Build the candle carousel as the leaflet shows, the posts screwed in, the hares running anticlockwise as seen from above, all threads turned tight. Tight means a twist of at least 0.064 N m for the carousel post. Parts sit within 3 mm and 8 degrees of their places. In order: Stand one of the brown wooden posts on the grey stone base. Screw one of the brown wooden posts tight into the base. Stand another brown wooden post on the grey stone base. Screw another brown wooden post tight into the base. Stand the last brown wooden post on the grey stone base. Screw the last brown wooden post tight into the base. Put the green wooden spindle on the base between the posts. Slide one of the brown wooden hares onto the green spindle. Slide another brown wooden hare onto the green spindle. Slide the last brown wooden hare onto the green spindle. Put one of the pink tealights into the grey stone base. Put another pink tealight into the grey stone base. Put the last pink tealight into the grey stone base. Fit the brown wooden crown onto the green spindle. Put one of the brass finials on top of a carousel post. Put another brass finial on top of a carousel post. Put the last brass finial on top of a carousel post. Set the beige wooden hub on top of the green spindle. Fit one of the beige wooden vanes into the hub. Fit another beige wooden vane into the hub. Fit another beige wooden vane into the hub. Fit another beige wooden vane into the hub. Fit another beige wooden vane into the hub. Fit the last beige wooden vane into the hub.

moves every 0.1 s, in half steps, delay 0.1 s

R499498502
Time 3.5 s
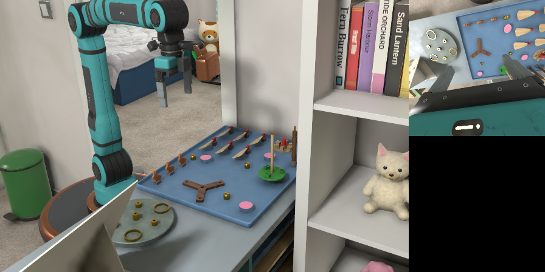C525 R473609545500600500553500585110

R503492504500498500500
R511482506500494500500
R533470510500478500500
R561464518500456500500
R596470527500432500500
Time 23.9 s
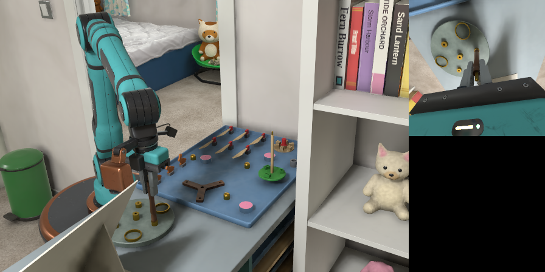C525 R456652491500600500577500436014

R500498504500646500500
R500498504500646500500
R500498504500646500500
R500498504500644500500
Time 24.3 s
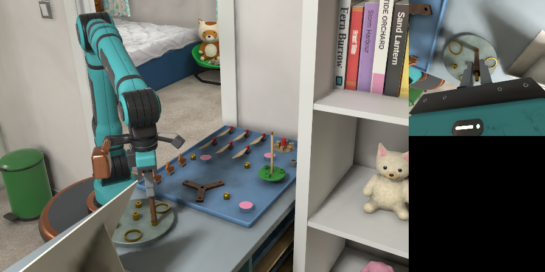C525 R456652491500600500504500400014

R501498503500644500500
R501498503500644500500
R501498503500616500500
R501498503500572500500
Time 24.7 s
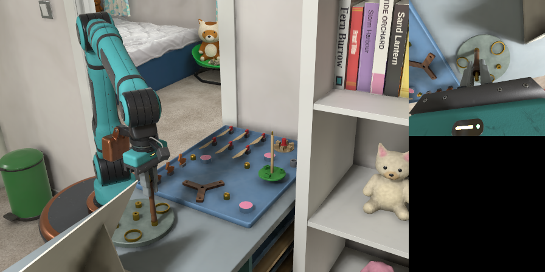C525 R456652491500600500429500429014

hold
hold
hold
hold
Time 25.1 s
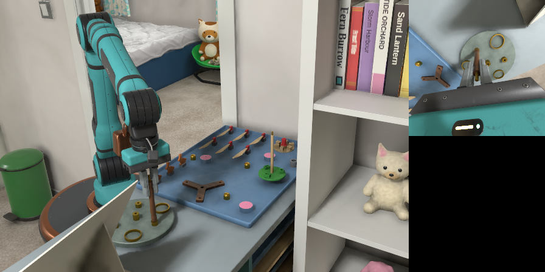C525 R456652491500600500416500446014

R501498503500500500510
R501498503500500500509
hold
R498496504500498500500
R498496504500488500500
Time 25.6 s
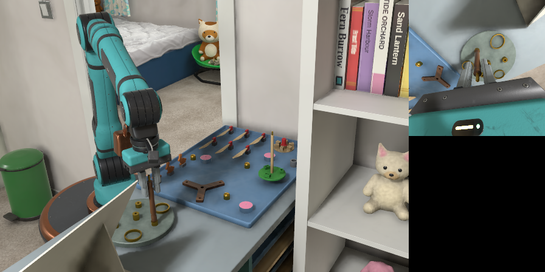C525 R456652491500600500415500447023

R498496504500448500500
R499496502500404500500
R499498502500372500500
R499498502500358500500
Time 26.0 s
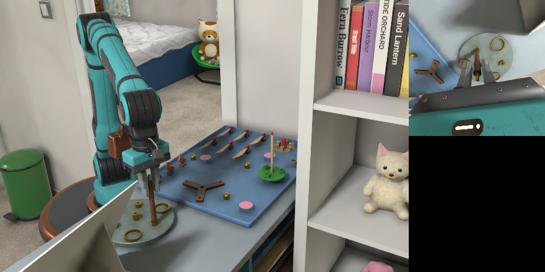C525 R456652492500600500430500428023

R499498502500356500500
R501496503500354500500
R501496503500354500500
R501496503498354499500
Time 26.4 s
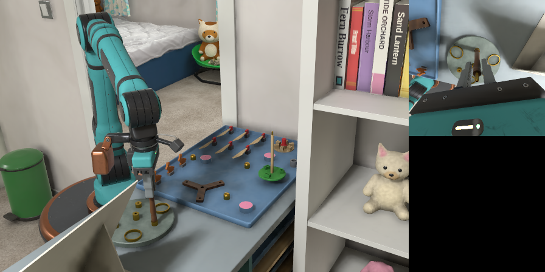C525 R456652491500600500505500400023

R498498504498356499500
R498498504498356499500
R498498504500356500500
R499496502500354500500
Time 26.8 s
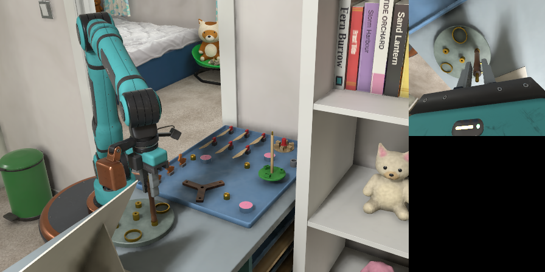C525 R456652492500600500577500437023

R499496502500354500500
R499496502498354499500
R499496502498356499500
R499496502500356500500
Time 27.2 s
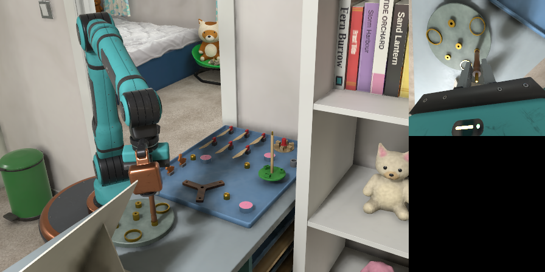C525 R456652491500600500600500505023

R499498502500356500500
R501498503500354500500
R500498504501354498500
R500496504500354500500
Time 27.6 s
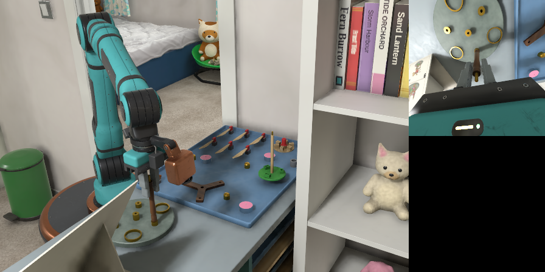C525 R456652491499600500563501577023

R499496502500354500500
R499496502500356500500
R499496502502356501500
R499498502502366501500
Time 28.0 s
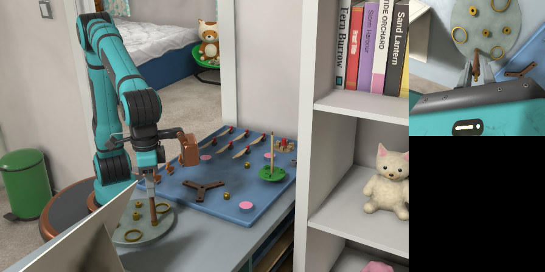C525 R456652491500600499474501597023

R499498502500406500500
R499498502500450500500
hold
hold
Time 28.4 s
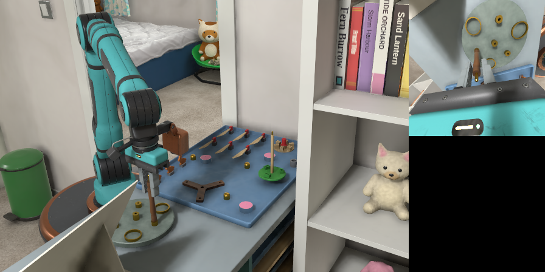C525 R456652491500600500424500564023

hold
R501496503500500500477
hold
hold
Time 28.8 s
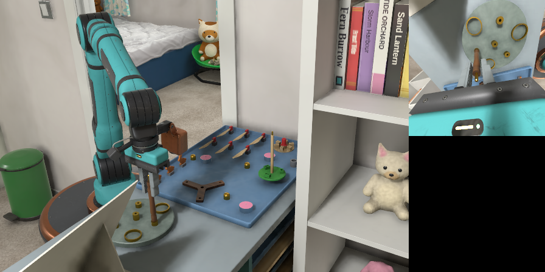C525 R456652491500600500422500563015

hold
hold
R498496504500530500500
R498498504500576500500
R498498504500616500500
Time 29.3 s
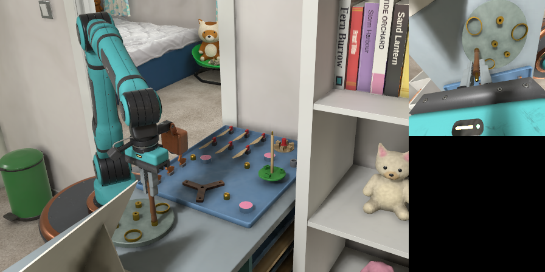C525 R456652491500600500423500563014

R498498504500636500500
R498498504500644500500
R498498504500646500500
R498498504500646500500
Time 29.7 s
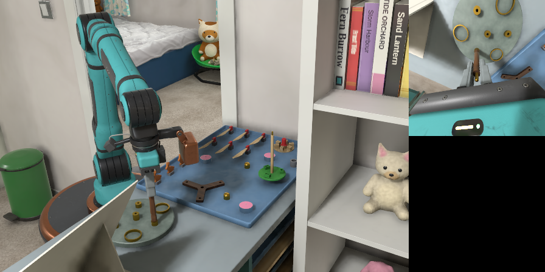C525 R456652491500600500485500599014

R500498504500646500500
R500498504500646500500
R500498504500646500500
R500498504500646500500
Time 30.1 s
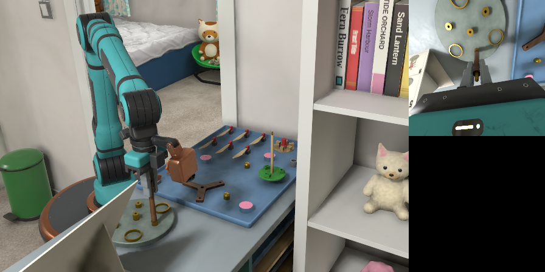C525 R456652491500600500563500577014

R500498504500646500500
R500498504500646500500
R500498504500646500500
R500498504500646500500
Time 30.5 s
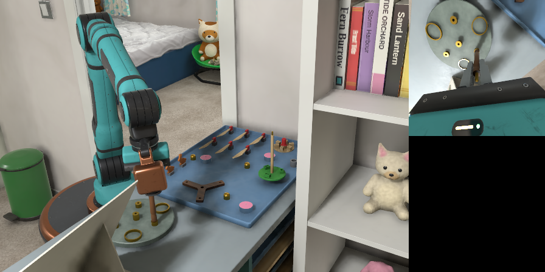C525 R456652491500600500599500515014

R500498504500646500500
R500498504500646500500
R500498504500646500500
R500498504500646500500
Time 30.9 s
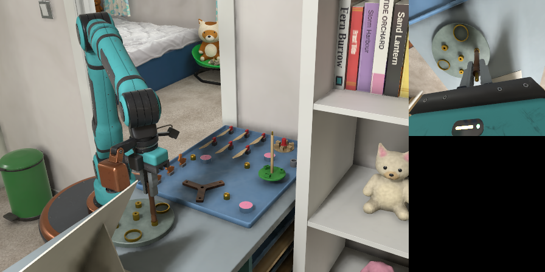C525 R456652491500600500570500429014

R500498504500646500500
R500498504500646500500
R500498504500646500500
R500498504500646500500
